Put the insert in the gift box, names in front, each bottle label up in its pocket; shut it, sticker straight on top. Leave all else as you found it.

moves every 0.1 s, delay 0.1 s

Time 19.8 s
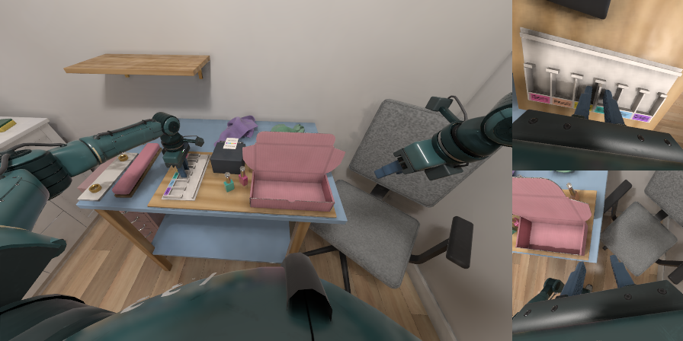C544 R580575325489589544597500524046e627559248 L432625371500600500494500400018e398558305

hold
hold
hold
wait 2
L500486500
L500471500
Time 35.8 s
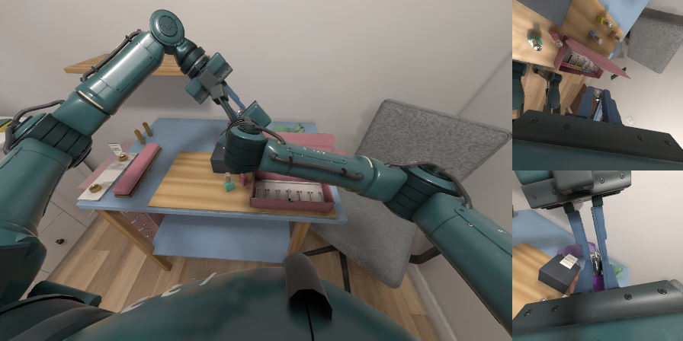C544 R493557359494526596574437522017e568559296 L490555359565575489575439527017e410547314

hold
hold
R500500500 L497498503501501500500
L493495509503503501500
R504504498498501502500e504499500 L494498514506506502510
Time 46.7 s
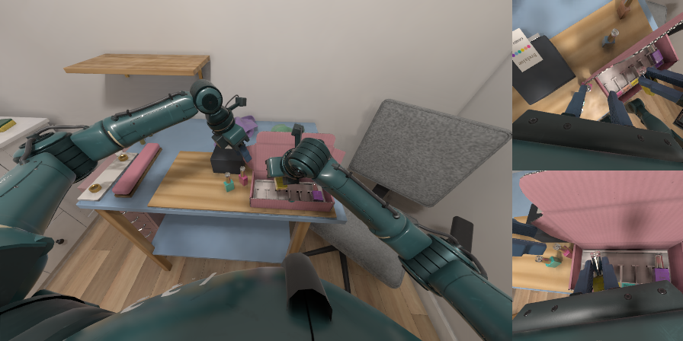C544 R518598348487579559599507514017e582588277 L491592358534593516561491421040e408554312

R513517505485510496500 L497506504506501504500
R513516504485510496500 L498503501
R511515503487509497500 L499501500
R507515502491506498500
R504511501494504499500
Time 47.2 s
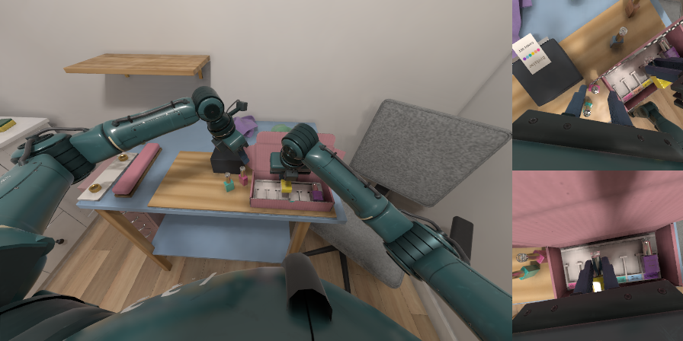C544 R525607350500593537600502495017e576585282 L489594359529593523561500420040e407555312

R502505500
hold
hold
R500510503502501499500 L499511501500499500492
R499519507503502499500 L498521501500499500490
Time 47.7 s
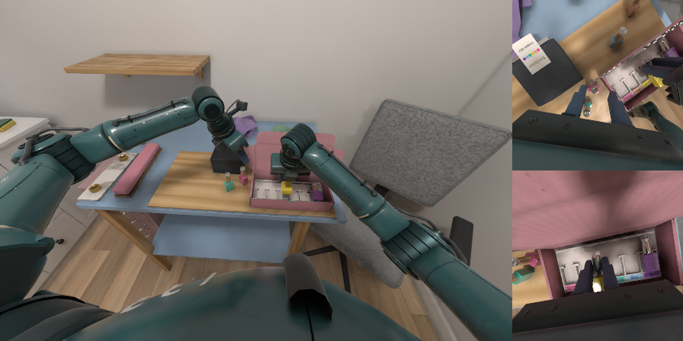C544 R526609350502594534600501492017e574584283 L489595359530593523561500421040e407555312

R499522507503502500500e500504497 L498524501
R500519506503502500500 L498521501
R501516503 L499518501
R500512500 L500515500e499502499
R499508499
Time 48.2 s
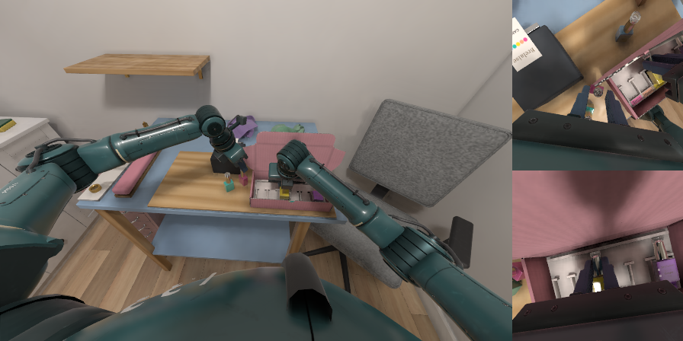C544 R525620353504592538599500489017e574587281 L489606360529593523561500421030e407559310

R500506498499500500500 L500502500
R500505499496500500500
R500506500493500501500
hold
R500503499498500500500
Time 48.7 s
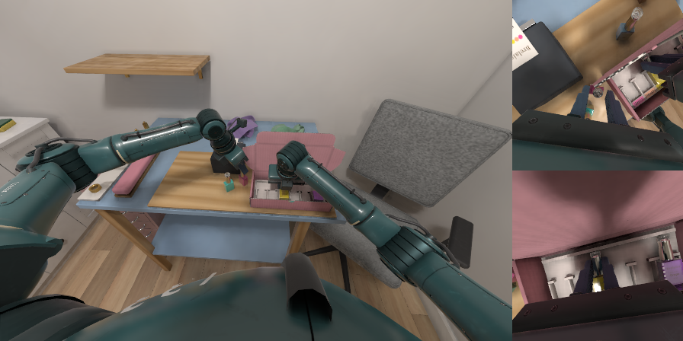C544 R525623353503595532599501489017e573587281 L489608360529593523561500421030e407559311

hold
R500503499499500500510 L500500500500500500480
R500503499499500500507
hold
hold
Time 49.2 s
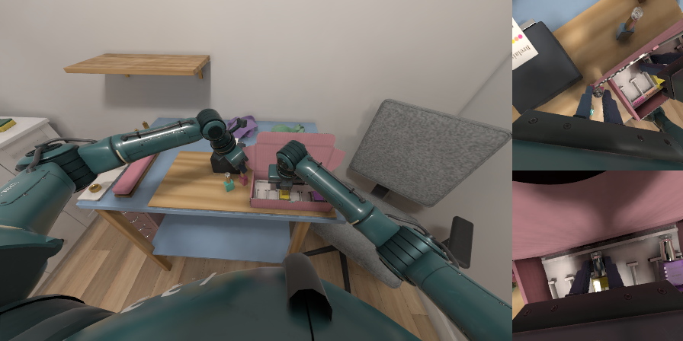C544 R525623353503595532599500489024e572587281 L489608359529593523561500421018e407559310

hold
hold
R499488496500499501500 L500486499500502498500
R498473492501498502522 L501473495499504496500
R498461487503495505500 L502468486497507493500
R498458482504491508500 L503470477495511489500
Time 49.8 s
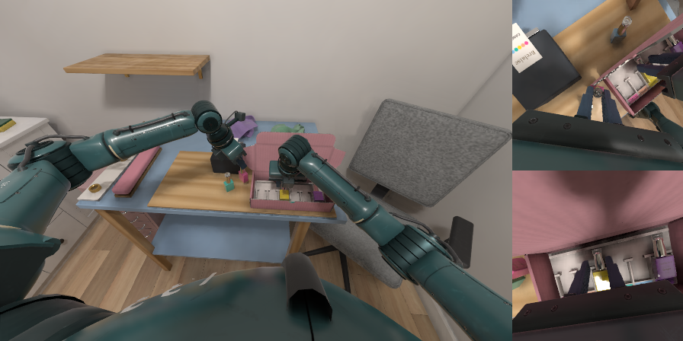C544 R525615350500594533600503492034e574586281 L489600358534592520558497419017e405557310

R498462479506488510500 L503474472495513487500
R497467478507486511500 L503477470495513487500
R497471478506486511500 L503478470494513487500
R498472478506486511500 L503479470494513487500
R498473478507486512500 L502479470494513487500
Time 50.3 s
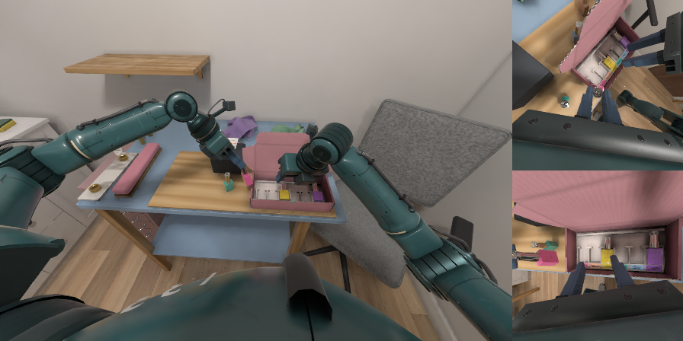C544 R523596339474588541596521516046e584588276 L490587342557582501534477409017e397556304

R497473478507486512500 L502479470494513487500
R497473478506486511500 L502478470494513487500
R498472478506486511500 L502478470495513487500
R498472477506486512500 L502479471495513487500
R498471477506486512500 L504480472494514487500e497502496
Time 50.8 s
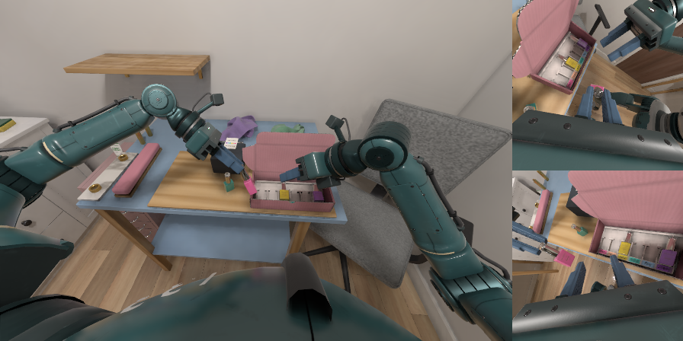C544 R522581326446573541582536544046e593590268 L491575326573565478504463407017e391557298

R498472477507486511500 L508483476494513487500
R497472476507486511500 L512485481494513487500
R497473477506487512500 L517488485494513487500
R496475479506487511500 L522490490495513487500
R493484486505490508500 L527494495495513488500
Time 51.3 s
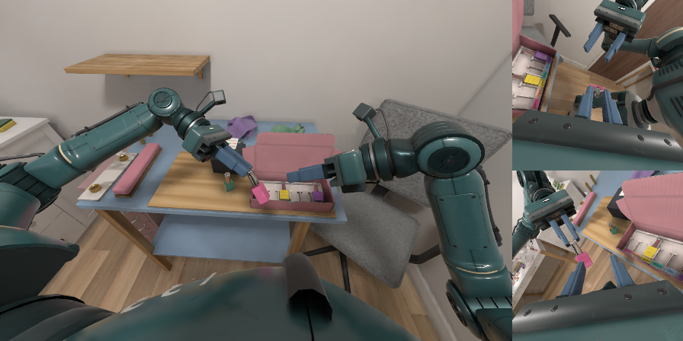C544 R521566313423554532559544568046e597593261 L497566315577542453472456415017e394562300

R490493493503494505500 L529496499495512488500
R492499498501497503500 L525497500496509490500
R497500499 L518498500497507493500
L509499500498504496500
hold
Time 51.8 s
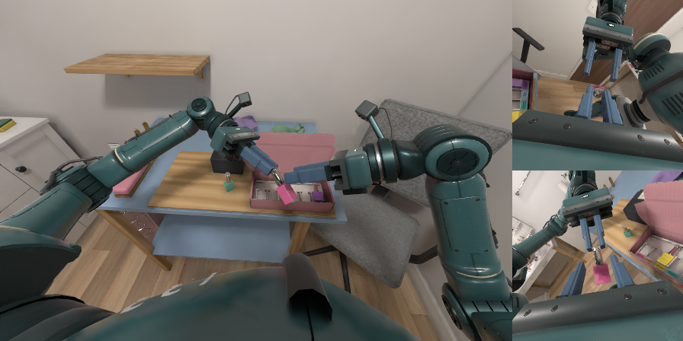C544 R518563310417548528550545574046e596594260 L510564314573524436449457425017e410571307

L500500500
hold
hold
R493506503500501500492
R486510506500502499486
R485510507
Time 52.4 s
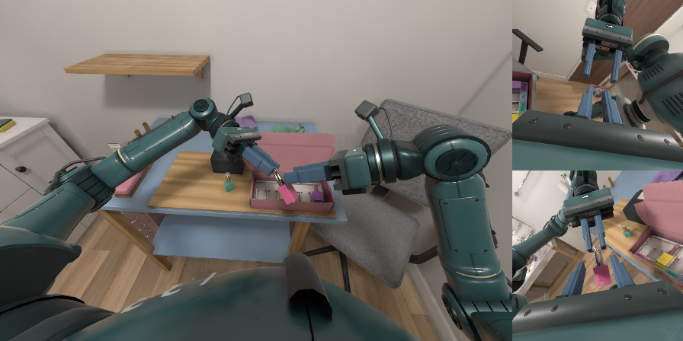C544 R517564311417548528551545574044e595595260 L510564314573524436449457426017e411571308

R488508506
R493505503
hold
hold
R500500500500500500477
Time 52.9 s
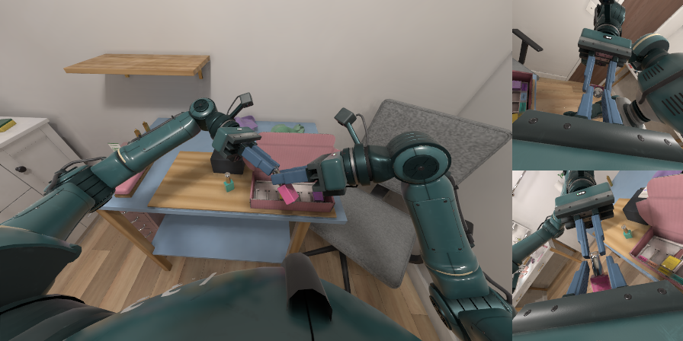C544 R511567313417549529552545573032e592596261 L510564314573524436449457426017e411571308

R500500500
hold
hold
hold
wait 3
L500500500500500500513
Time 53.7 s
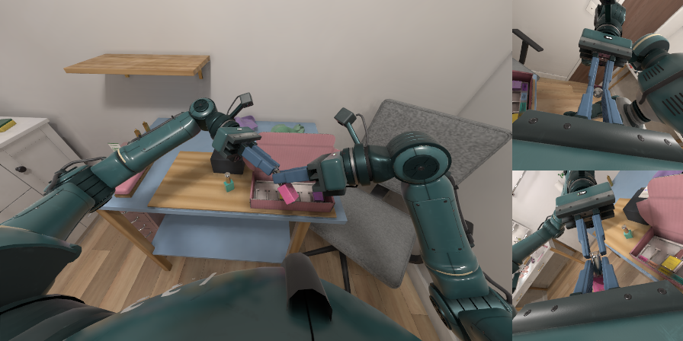C544 R511567313417548529552545573017e592596261 L510564315573524436449457425017e411571308

hold
hold
hold
L496498504501499501500
L491495512502498503500
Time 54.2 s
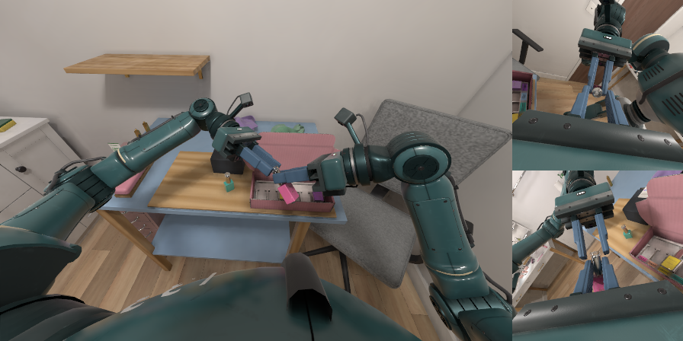C544 R512567313418549529552545573017e592596261 L510564315573524436449457425030e411571308

R500502503500502499500 L486498519504495506510
R499507508498505497500 L484507521506492510500
R497513513496508494500 L484514520507491513500e484483498
R496518518495510491500 L485517519508491513500
R497520521494512490500 L485518519508490513500
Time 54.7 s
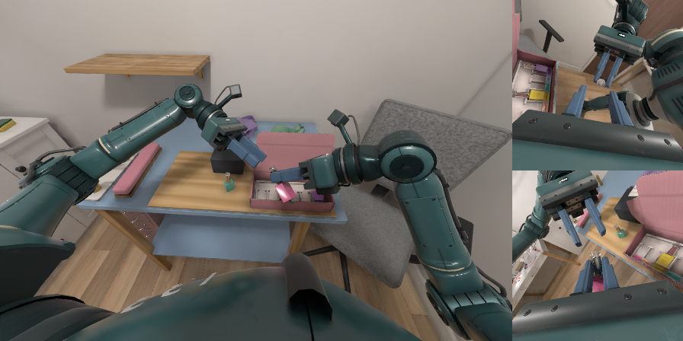C544 R511571317424555534561544566017e591595263 L502567324575542449466458416040e405565308

R497520521494513490500 L485518518508490513500
R497521520494513489500 L484518517508490513500
R498521520494513489500 L484518517508490514500
R498520521494513490500 L484518518508490513500
R497520521494513490500 L484517518508490513500
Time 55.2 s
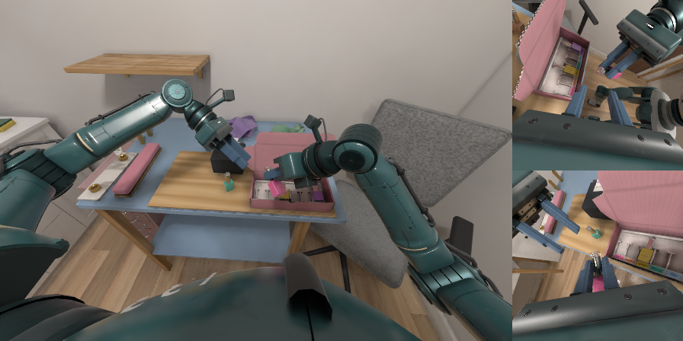C544 R509582329445572542582536544017e586592271 L494577334569566471492467406040e399559305

R497520520494513490500 L484518518508490513500
R498520519494512489500 L483517518509490513500
R498520520494512489500 L483517517508490513500
R498520520494513490500 L483517517508490513500
R497520519495513490500 L483516517508491513500
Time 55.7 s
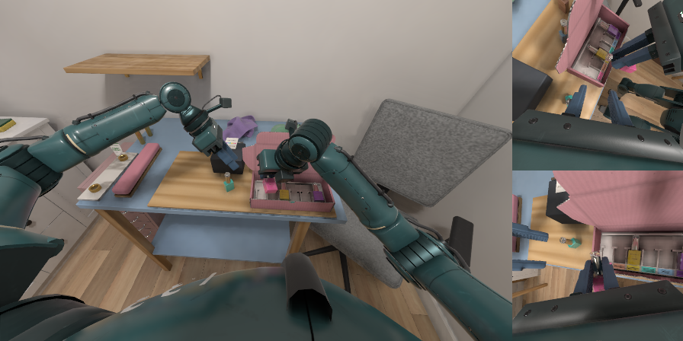C544 R508594340471586542595523519017e576587280 L485587344554584494517482403040e396555304

R498519519495512490500 L483515517508491513500
R498519518494512490500 L485513515507492512500e501494502
R498519518494512490500 L489511512505493509500e501495502
R498518514496510492500 L494507507503496505500
R499516510497508494500 L497503503
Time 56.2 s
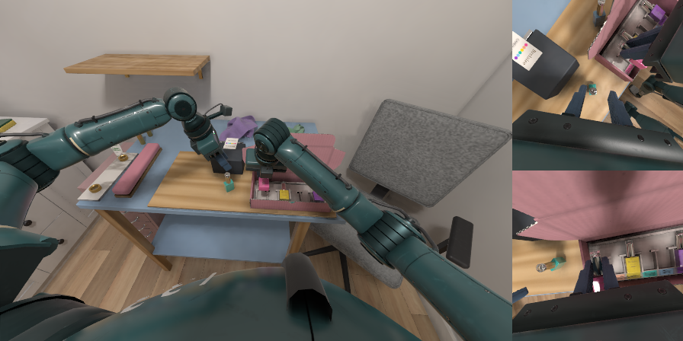C544 R506605351497593536600505495017e563582287 L477594352535593511533499406040e396553304

R499512505498505496500
hold
R500501500
hold
hold
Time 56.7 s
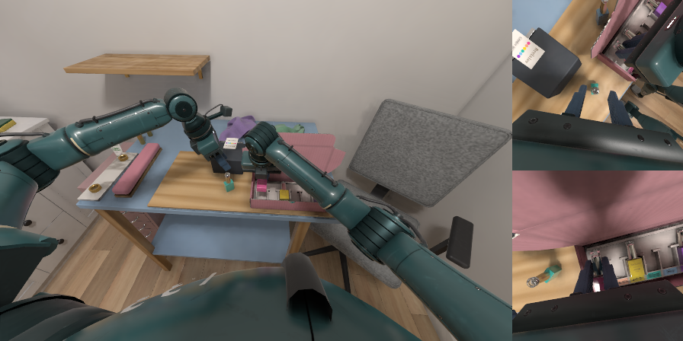C544 R506609353504594533599500489017e558580288 L477594352534593512533500406040e396553304

R500499500
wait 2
R500509501503499500500 L499510499500499501492
R499517503506498500500 L497520499500499501490
R499519503506497500500 L497524500
R499517502505498500500 L497521500
R500515501503499500500 L498518500
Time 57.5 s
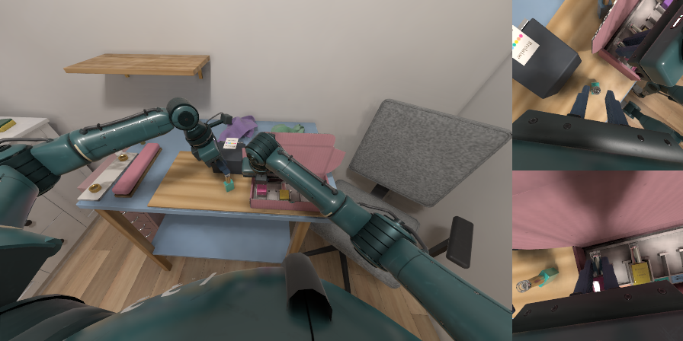C544 R506615353503592540600501492017e560584286 L476601352534593512534500406030e396555303

R500512500 L499514500
R499508499 L500509500
R500506498
R500506498495500500500
R500507500491500500500
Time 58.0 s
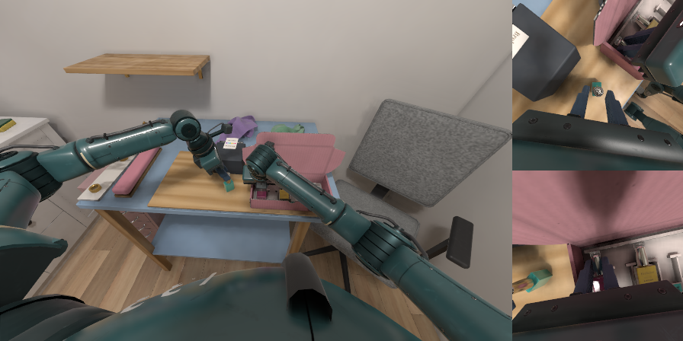C544 R506621353502591542600501492017e561587283 L476607352534593512534500406030e395558303

hold
R500501500498500501500
hold
R500500499500500500510 L500500500500500500479
R500500500500500499507 L500500500
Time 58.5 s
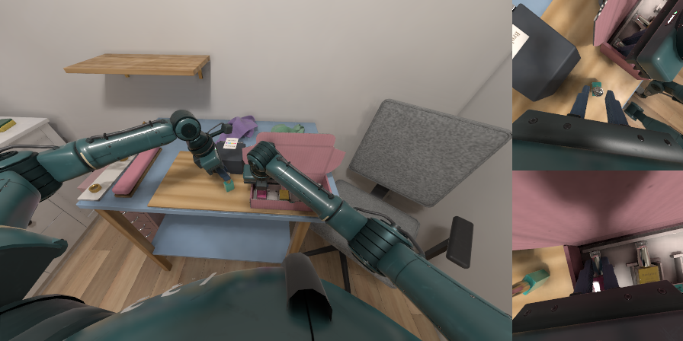C544 R506623353501594534600501492017e559585284 L476607352534593512534500406030e395558303

hold
hold
hold
hold
hold
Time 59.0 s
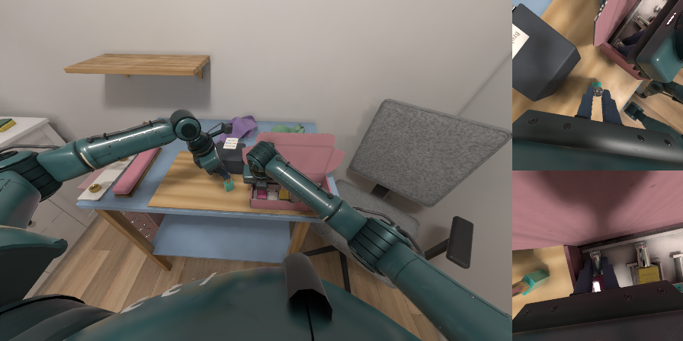C544 R506623353502594534600500492021e558585285 L476607352534593512534500406017e395558303

hold
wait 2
R499487497501498501500 L501488499501503499500
R499474493502496503522 L502478499502507498500
R500468490503492505500 L504477497504511496500
R501470488504487507500 L507483494504514495500
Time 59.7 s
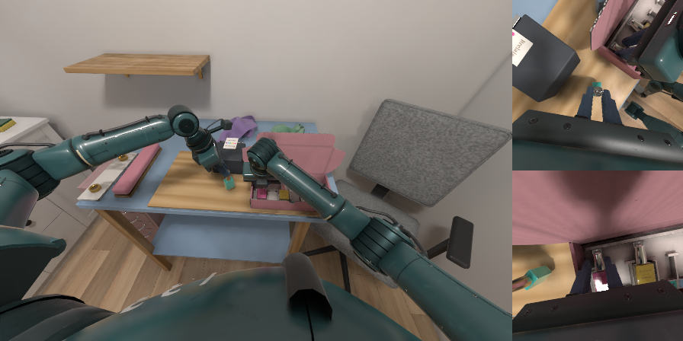C544 R506617352499593536600503495029e560585285 L476603352536593512529501404017e395556303

R502474488505485509500 L508487492504516495500
R502480489506485509500e528505491 L509490492505517494500
R503484489506485509500 L509491492505517494500
R503485489506485509500 L509492491505517495500
R503485489506485509500 L509492491505517495500
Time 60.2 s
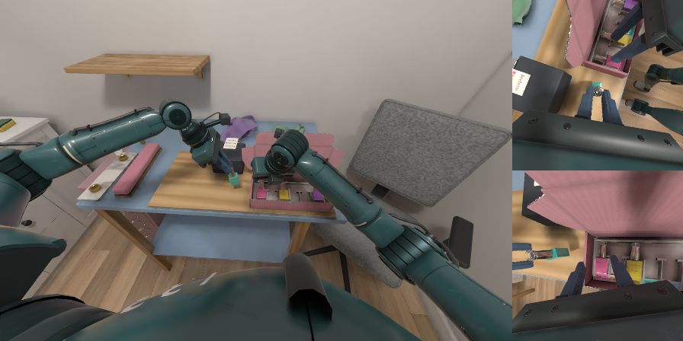C544 R507604346475587542596517523046e574587281 L480595348548588507500508400017e393556301

R502486488506485509500 L508492492504516494500
R502486488506485509500 L508493492504516494500e499499499
R503487488506485509500 L508493491505517494500
R503486488506485510500 L508493490505517494500
R503486488505484510500 L508494490504516495500
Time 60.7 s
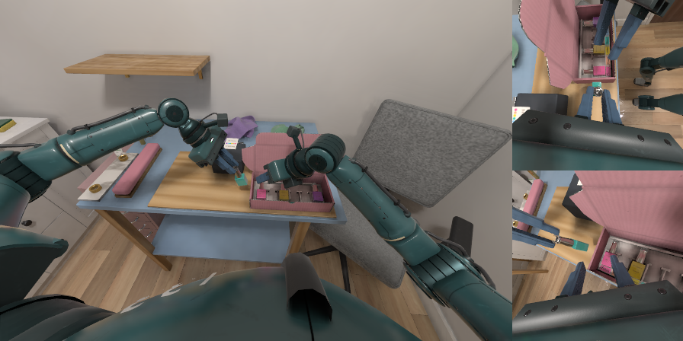C544 R508596339449575541582527551046e585590273 L485592343558581498471519406017e393556301

R504486488506484509500 L509493491505516495500
R504486487506485509500 L509493491505517494500
R503485487506485509500 L508493491505517494500
R503486487506485509500 L507493491505517495500
R504486487506485509500 L507494490504517495500
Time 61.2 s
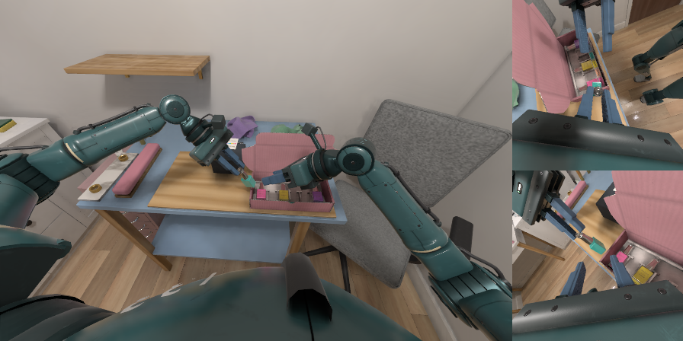C544 R510588332427560531558532575046e593592266 L489588338564575486446531422017e395558302

R504485486506484509500 L508493490504516494500
R504485486506484509500 L508493490505516494500
R504486486506485509500 L507493490505517495500
R503486486506485509500 L507494490505517495500
R501488487505486509500 L507493491505516494500e509500507
